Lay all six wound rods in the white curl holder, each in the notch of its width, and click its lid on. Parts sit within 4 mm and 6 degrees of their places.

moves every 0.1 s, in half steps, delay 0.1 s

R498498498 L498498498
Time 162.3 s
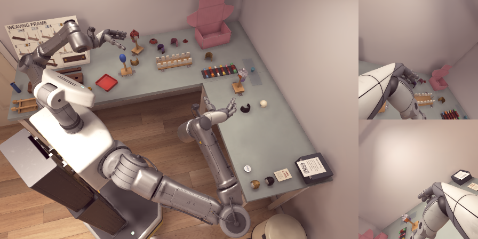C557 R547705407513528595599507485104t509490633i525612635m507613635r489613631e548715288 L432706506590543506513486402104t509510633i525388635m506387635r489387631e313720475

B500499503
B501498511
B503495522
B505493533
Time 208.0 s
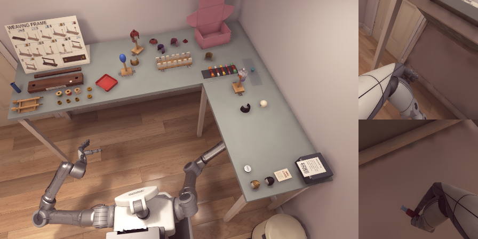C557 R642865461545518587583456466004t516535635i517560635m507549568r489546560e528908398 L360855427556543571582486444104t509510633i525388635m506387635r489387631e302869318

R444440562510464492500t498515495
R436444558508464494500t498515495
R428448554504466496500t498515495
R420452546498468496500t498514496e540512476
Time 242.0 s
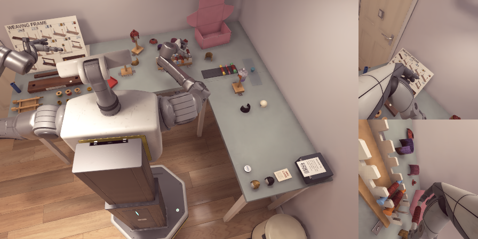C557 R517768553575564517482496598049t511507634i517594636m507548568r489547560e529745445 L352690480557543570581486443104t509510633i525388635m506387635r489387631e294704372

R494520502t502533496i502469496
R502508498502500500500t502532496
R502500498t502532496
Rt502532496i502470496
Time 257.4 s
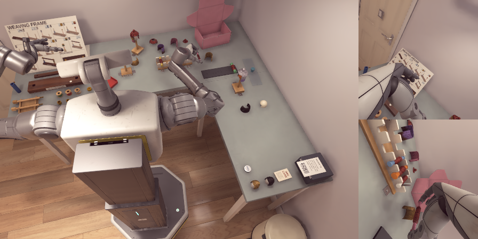C557 R532765538573566517481496598049t511507634i516594636m507549567r489546560e546749431 L353690480557543570581486443104t509510633i525388635m506387635r489387631e294704372

R392498516t502530497e424498542
R394498516t502529497e424494542
R394498514t502529497e420492538
R394500514502500498500t502529497e418490534
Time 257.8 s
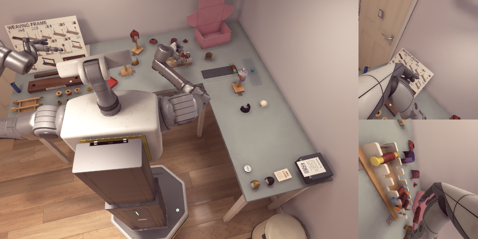C557 R508765542573566517482496598049t511507634i516594636m507549567r489546560e530749440 L353690480557543570581486443104t509510633i525388635m506387635r489387631e294704372

R398502514t502529497
R412510512t502529497
R428518510500498500500t502529497
R454526506t502529497
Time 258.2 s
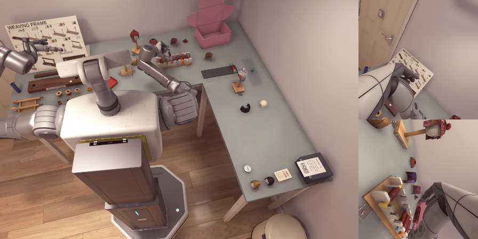C557 R485768546574565517482496598049t511507634i516594636m507549567r489546560e509746447 L352690480557543570581486443104t509510633i525388635m506387635r489387631e294704372

R476526502t502529497
R492518500t502529497
Rt502529497
Rt501529497i502472497
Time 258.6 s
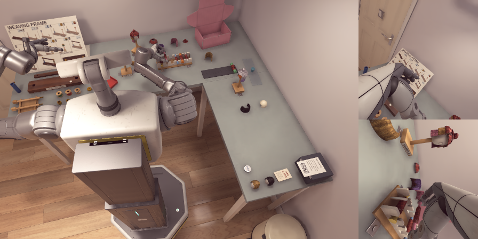C557 R481772547574565517481495598049t511507634i516594636m507549567r489546560e506746447 L353690480557543570581486443104t509510633i525388635m506387635r489387631e294704372

Rt501529497
Rt501529497
Rt501529497
Rt501529497
Rt501529497
Rt501529497
Rt501529497
Rt501529497
R504498498t501529497
R504508496t501528497
R504526496500502500500t501528497
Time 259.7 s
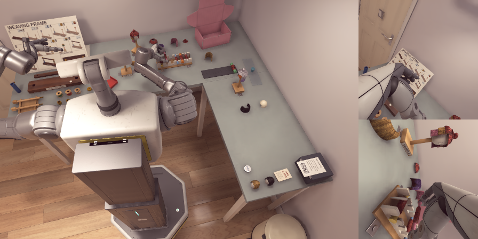C557 R481772547574565517481495598049t511507634i516594636m507549567r489546560e506747447 L353690480557543570581486443104t509510633i525388635m506387635r489387631e294704372

R502536496t501529497
R502532498t501528497
R502524498t500514500i501486500
R500514498500500502500t500501500i501500500
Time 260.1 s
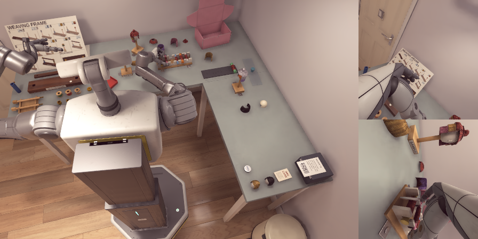C557 R482780546574565516482496598049t511506634i516595636m507549567r489546560e505748446 L353690480557543570581486443104t509510633i525388635m506387635r489387631e294704372

R500504498t500499500i500501500
R500500498
Rt500499500i499500500
Ri500501500
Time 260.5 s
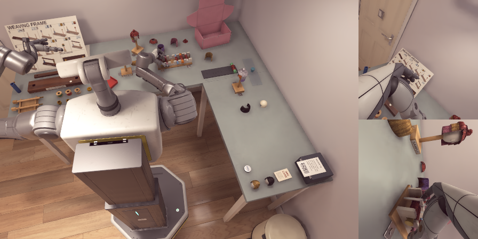C557 R482781546574565516482495598052t511504634i516597635m507549567r489546560e504748445 L352690480557543570581486443104t509510633i525388635m506387635r489387631e294704372

Rt499496500i500504500m500500501
Rt499495500i500505500m500499506r500498505
R502492498t499498500i500503500r500499506
R504478498t499497500i500504500m500500506r500499506
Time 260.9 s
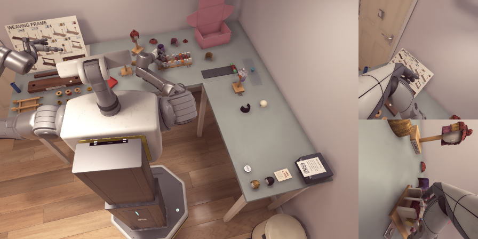C557 R482781546574565516482495598058t510500634i516601635m507548571r489545563e504748445 L353690480557543570581486443104t509510633i525388635m506387635r489387631e294704372

R510462498m500500506r500499506
R520448496m500499506
R538442494t500499500r500499503e534490508
R564448490m500500502e554494502
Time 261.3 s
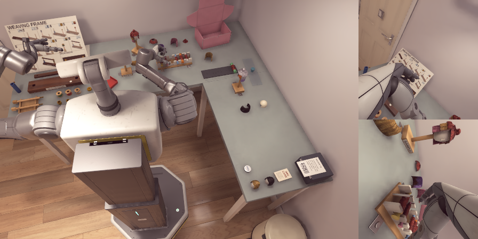C557 R484772546574566517482495598062t510498634i516604635m507547578r489544570e507748446 L352690480557543570581486443104t509510633i525388635m506387635r489387631e294704372

R586464488r500500501e566500492
R598482486
R602492486500502502500m500500501
R604498484
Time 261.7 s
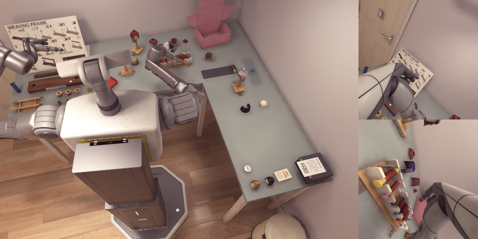C557 R506765543573566516482495598062t510497634i516604635m507547580r489544571e525749442 L353690480557543570581486443104t509510633i525388635m506387635r489387631e294704372

R604498484
R604500484
R606500486500500500500e572494470
R606498486e572490470
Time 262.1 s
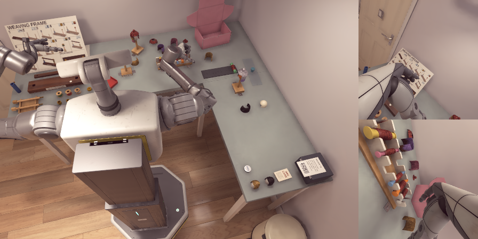C557 R529766540573566516482495598062t510497634i516604635m507547580r489544571e542749434 L353690480557543570581486443104t509510633i525388635m506387635r489387631e294704371

R604498486500500502500e566488468
R602500484
R602500484
R604498484
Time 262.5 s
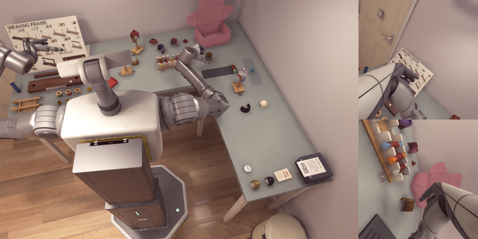C557 R548765537572567516482495598062t510497634i516604635m507547580r489544571e553747428 L353689480557543570581486443104t509510633i525388635m506387635r489387631e294704371

R604498484500500502500
R604498484
R602500486
R600506486e544474472
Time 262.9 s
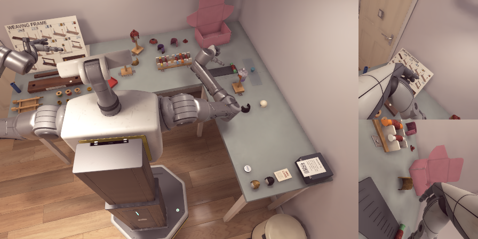C557 R571765534572568516482495598062t510497634i516604635m507547580r489544571e565743420 L353689480557543570581486443104t509510633i525388635m506387635r489387631e294704372

R590512486
R574524488
R552532492500500502500
R530534494
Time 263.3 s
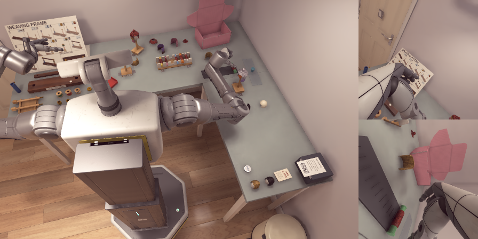C557 R590771531571569516482495598062t510497634i516604635m507547580r489544571e573739413 L353689480557543570581486443104t509510633i525388635m506387635r489387631e294704371

R512528496
hold
hold
hold
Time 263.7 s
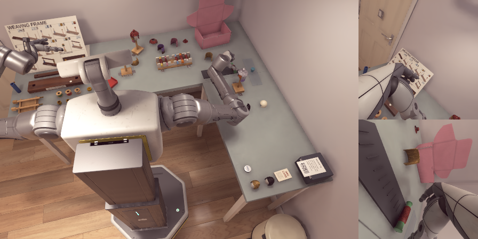C557 R592775531571568516482495598062t510497634i516604635m507547580r489544571e572741412 L353689480557543570581486443104t509510633i525388635m506387635r489387631e294704372

R500500498
R502504498
R504514500
R506524500
R506530500
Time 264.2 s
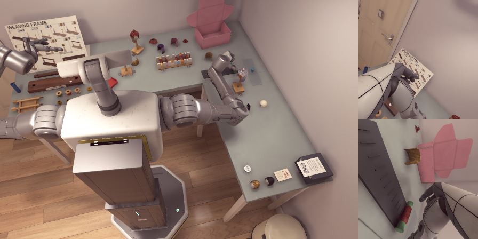C557 R592776531571569516482495598062t510497634i516604635m507547580r489544571e572741412 L353689480557543570581486443104t509510633i525388635m506387635r489387631e294704372

R504530498t500502500i500498500
R502524498t501506500i501494500
R500516498t501509500i500491500
R500508498i500499500
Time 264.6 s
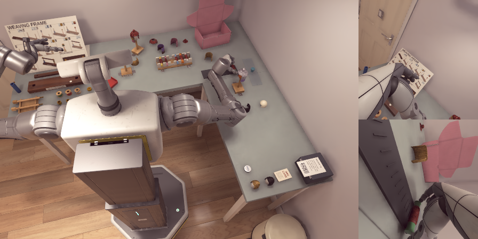C557 R593783531571569516482495598059t510500634i516602636m507547580r489544571e570743412 L353689480557543570581486443104t509510633i525388635m506387635r489387631e294704372

R500504498t500508500i500492500m500500499r500500499
Rt501523499i502476499m500500497r500500497
Rt502538495i503460495m500500496
Rt503542493i504459493r500500497
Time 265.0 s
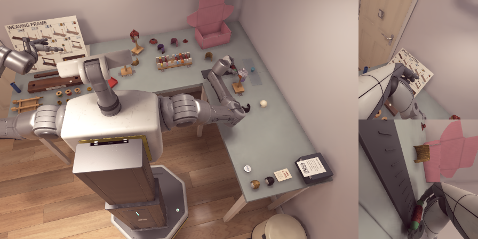C557 R593784531571568516482495598048t511507634i516595636m507547578r489544569e569744412 L353689480557543570581486443104t509510633i525388635m506387635r489387631e294704372

Rt503541493m500500497r500500497
Rt503539494i503463494m500500497r500500497
Rt503536495i502465495m500500497r500500497
R500488498t502534495i501467495m500500497r500501497
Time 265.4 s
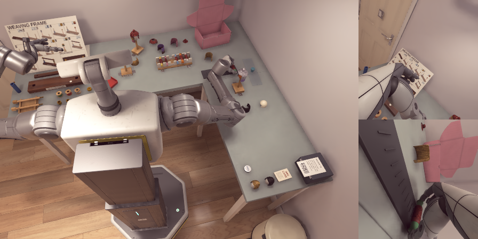C557 R593784531571568516482495598048t511507634i517594636m507547574r489544566e569744412 L353689480557543570581486443104t509510633i525388635m506387635r489387631e294704372

R500474498t502532496i502469496m500500497r500501497
R496456500t502532496m500500497r500501497
R488440500500500498500t502531496i502470496m500500497
R464432504t502530496m500500497r500501498
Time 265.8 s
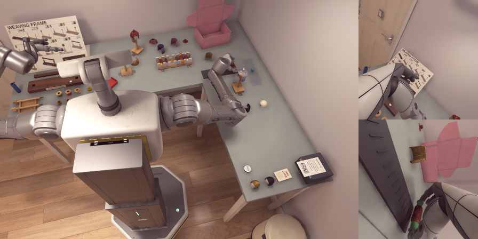C557 R593779531571568516482495598048t511507634i517594636m507547571r489545562e571742412 L353689480557543570581486443104t509510633i525388635m506387635r489387631e294704372

R440434508t502530497i501471497m500501498
R416452512t502530497m500501498r499502499e480500534
R400476514500500498500t502529497i502473497e464512538
R394490516t502529497e450520542
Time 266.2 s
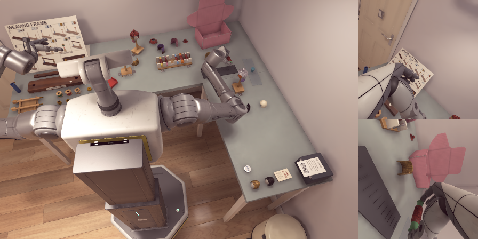C557 R577766534572568516482495598049t511507634i516594636m507548568r489546560e568742419 L353690480557543570581486443104t509510633i525388635m506387635r489387631e294704372

R390496516t502530496i502472497e444522542
R390498516t502530497
R392498514502500498500t502529497
R392498514t502528497i502472497
